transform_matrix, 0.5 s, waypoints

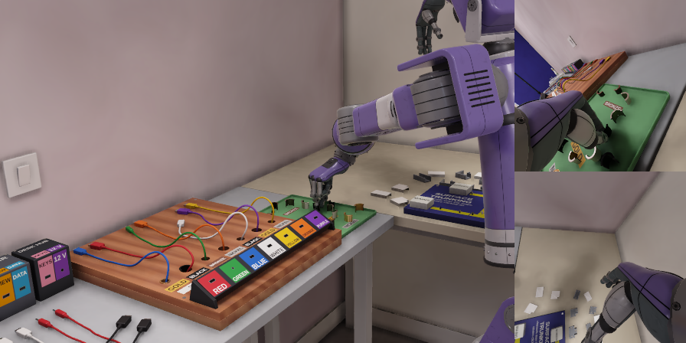R 562 -368 437, -44 18 -88, 83 -29 -47, 96, tips 15 -12 123, 21 106 124, 4 106 125, -13 107 122. L 559 80 27, 2 14 -99, -10 -99 -14, 0, tips 15 -39 125, 16 -52 126, 7 -44 68, -10 -40 61. Base. Camera -763 1141 645, 80 -52 -29, -55 -83 -5
right matrix: 0.344 0.830 -0.440 0.562 0.939 -0.294 0.179 -0.368 0.020 -0.474 -0.880 0.437; gripper: 0.096; thumb: 0.015 -0.012 0.123; index: 0.021 0.106 0.124; middle: 0.004 0.106 0.125; ring: -0.013 0.107 0.122
left matrix: 0.995 -0.098 0.018 0.559 -0.099 -0.985 0.140 0.080 0.004 -0.141 -0.990 0.027; gripper: 0.000; thumb: 0.015 -0.039 0.125; index: 0.016 -0.052 0.126; middle: 0.007 -0.044 0.068; ring: -0.010 -0.040 0.061
base: 0.000 0.000 0.000

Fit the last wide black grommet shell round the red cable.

left matrix: 0.995 -0.098 0.017 0.559 -0.099 -0.985 0.140 0.080 0.004 -0.141 -0.990 0.034; thumb: 0.016 -0.046 0.123; index: 0.017 -0.046 0.124; middle: 0.007 -0.044 0.067; ring: -0.010 -0.041 0.060
